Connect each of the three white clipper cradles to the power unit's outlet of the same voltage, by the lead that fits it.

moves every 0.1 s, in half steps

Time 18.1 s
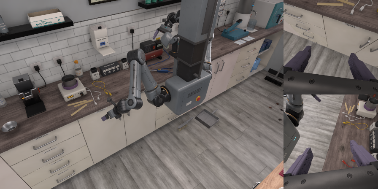C541 R535664605447566447419480555094e637661621 L441732464443574537566514574094e491641499

hold
R500498500 L500498500
R500490500e500490500 L500490500e500490500
R500482500e500480500 L500482500e500480500
R500472500e501472502 L500474500e499472498
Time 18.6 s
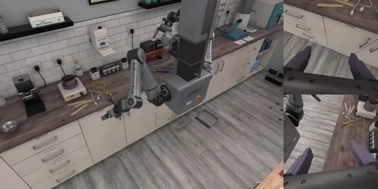C541 R535661605447566447419480555094e636659621 L441730463443574537566514574094e492639499

R500466500e501466502 L500466500e497464499
R500458500e500458500 L500456500e500458500
R500450500e498452494 L500450500e503456503
R500446500e497448491 L500446500e506456506
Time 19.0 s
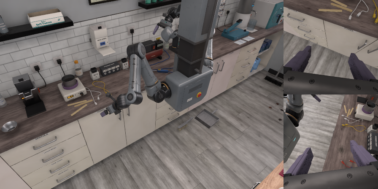C541 R535652605447566447419480555094e636650620 L441721464443574537566514574094e492630499

R500454500e499454496 L500452500e503458503
R500460500e500460500 L500460500e500458500
R500460500e501460502 L500462500e499460498
R500458500e500460500 L500460500e500458500
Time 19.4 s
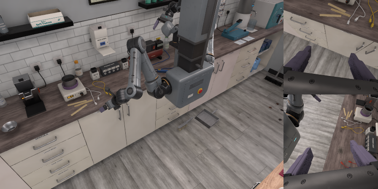C541 R535642605447566447419480555094e636640620 L441711464443574537566514574094e492621500

R500462500e501460502 L500460500e499460498
R500460500e500460500 L500460500e500460500
R500460500e500460500 L500462500e500460500
R500460500e500460500 L500458500e500460500
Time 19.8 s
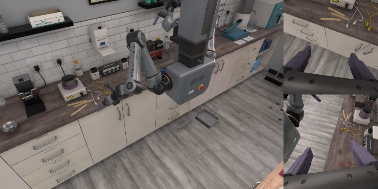C541 R535633605447566447419480555094e636631620 L441702464443574537566514574094e493612499

R500462500e501460502 L500460500e500460500
R500460500e500460500 L500460500e500460500
R500460500e500460500 L500462500e500460500
R500462500e501462502 L500462500e497460499
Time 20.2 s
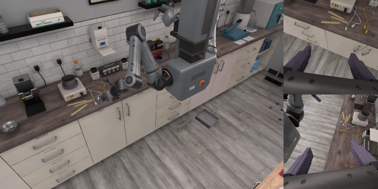C541 R535624605447566447419480555094e636622620 L441693463443574537566514574094e493603500

R500462500e501460502 L500462500e497460499
R500460500e500460500 L500460500e500460500
R500460500e500460500 L500460500e500460500
R500458500e500458500 L500458500e500460500
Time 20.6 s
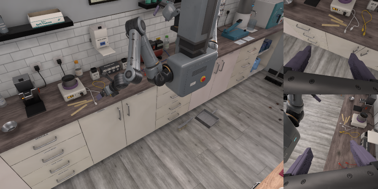C541 R535615605447566447419480555094e636613620 L441684464443574537566514574094e492594499

R498458501e500458500 L500458500e500458500
R498458501e498458501 L500458500e502458499
R500460500e500460500 L500460500e500458500
R500460500e500460500 L500460500e500460500
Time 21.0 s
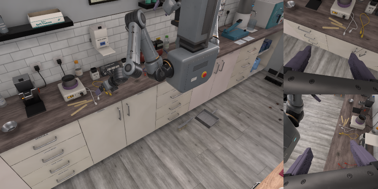C541 R534606605447566447419480555094e636604620 L441675464443574537566514574094e492584499

R500462500e501462502 L500462500e497460499
R500468500e503466508 L500468500e494460496
R500480500e503476509 L500478500e494470494
R502488499e501488504 L500488500e497484497
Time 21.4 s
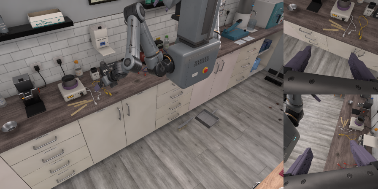C541 R534599605447566447419480555094e637597621 L441668464443574537566514574094e491576499

hold
hold
hold
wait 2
B500500503
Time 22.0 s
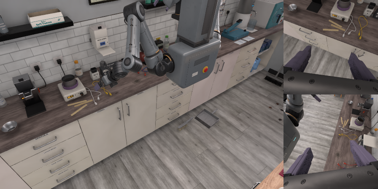C541 R535599605447566447419480555094e637596621 L441667463443574537566514574094e491576499

B500501509
B500501517
B501502525
B501502533
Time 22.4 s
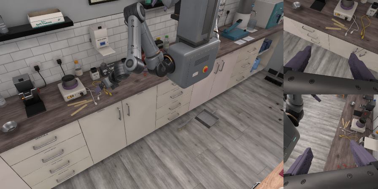C541 R530599602450566444416480551094e631596623 L444667457442574534562514577094e492576494

B501503540
R500500500 B501503547
B501503553
B501504558
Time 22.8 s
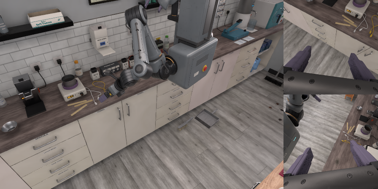C541 R517599594458566438410480539094e614596629 L452667438437574525550514585094e495576482

B501505564
B501505568
B501504573
B502505576
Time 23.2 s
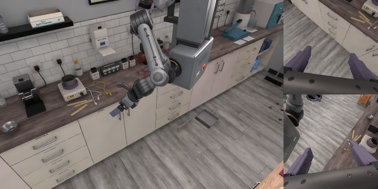C541 R501599578472566431404480519094e588596633 L469667412433574512532514594094e502576464

B502505578
B501506580
B501506581
B502505582
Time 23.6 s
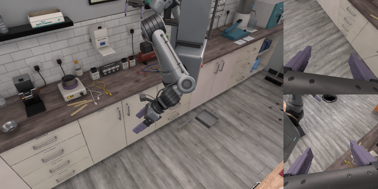C541 R486599556490566426402480495094e557596630 L496667387433574495508514599094e515576445

B502505581
B501505580
B501506578
B501505576
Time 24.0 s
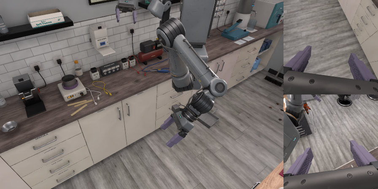C541 R477599530509566426406480471094e528596620 L529667369436574479483513598094e533576430

B501505572
B501504568
B502504564
B502504558
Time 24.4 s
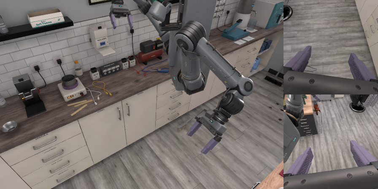C541 R475599507524566429415480452094e505596605 L559667361442574466463514592094e550576421

B501504552
B501503546
B501503539
B500502532
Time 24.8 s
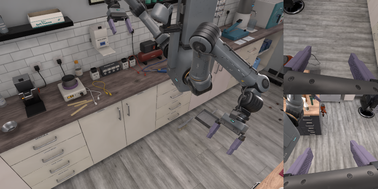C541 R476599491534566433422480440094e492596593 L581667359447574458450513586094e563576417

B500502525
B500501518
B501500509
hold
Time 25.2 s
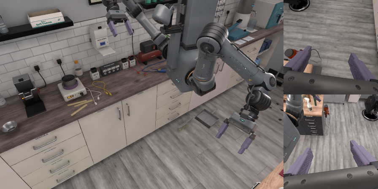C541 R477599485538566436426480436094e487596588 L589667359450574455445514582094e568576416

hold
hold
hold
hold
R498502501501502497500
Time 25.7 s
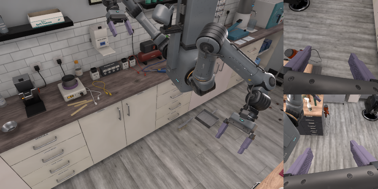C541 R477599485538566435426480436094e487596588 L589667359450574455445514582094e568576416

R494504502502504495500
R491506505502506493500
R488508509502510489500
R484512510505514485500
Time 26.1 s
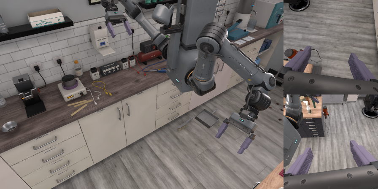C541 R474600487539565434421487441094e486598589 L589667359450574455445514582094e568576416

R481514511508516482500
R477516513509518478500e490518514
R474520516509522473500e489524521
R473524518511526471500e487528522
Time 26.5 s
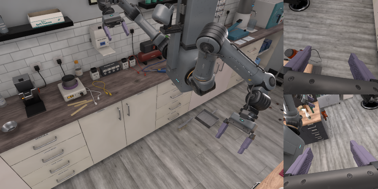C541 R469604490540562432412506454094e483602592 L589667359450574455445514582094e568576416

R469528520512528468500e486532520
R468532522512530464500e485534523
R465536526515532460500e485536524
R463540528517534458500e489536528
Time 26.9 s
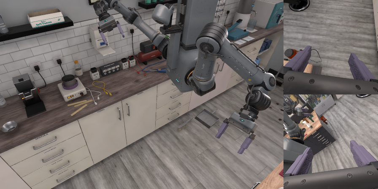C541 R462612495541557429410536477094e480610597 L589667359450574455445514582094e568576416

R462544531518536455500
R461548533520538450500
R462550535521538448500
R463556539523540445500e498546535
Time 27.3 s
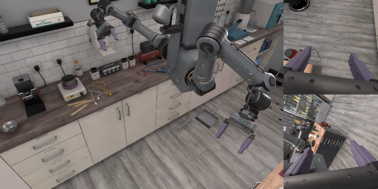C541 R454623503541552425429570510094e478620603 L589667359450574455445514582094e568576416

R463560543524542442500e504546539
R465564545525544440500e506548540
R466568547526546437500
R469572550527546435500
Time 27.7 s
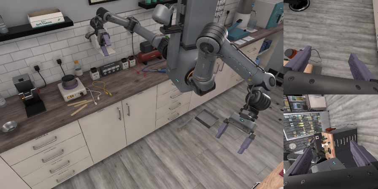C541 R446637514538547421477588541094e479631612 L589667359450574455445514582094e568576416

R472574553528546432500
R477576555530546431500
R483578557532548429500e525540540
R486580561531548427500e530538542
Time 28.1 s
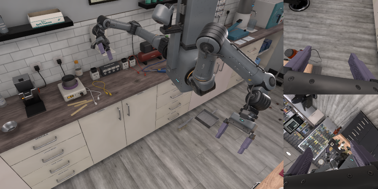C541 R442654526534546418541572556094e483642621 L589667359450574455445514582094e568576416

R489582564531550427500e535538543
R495582563533550426500
R501580566532550424500
R506578568530550425500
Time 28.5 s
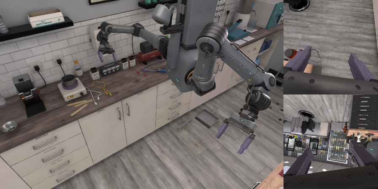C541 R441673541528547416589521541094e491649629 L589667359450574455445514582094e568576416

R512576568531552427500
R516574569533552426500
R522572571533550426500
R523570570531552427500
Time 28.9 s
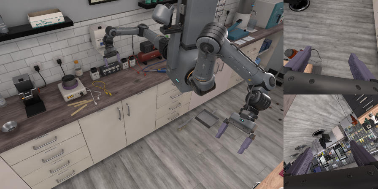C541 R445689556523552417592462502094e502653637 L589667359450574455445514582094e568576416

R528566571530552430500
R534560569530552431500
R535554568531552433500
R539550567530550436500
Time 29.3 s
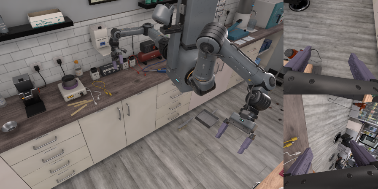C541 R453702571519558421553426458094e514653642 L589667359450574455445514582094e568576416

R541546566529550438500e547482517
R541542566529550440500e543476514
R542536563529548445500e542474510
R543530559528546447500e538476510
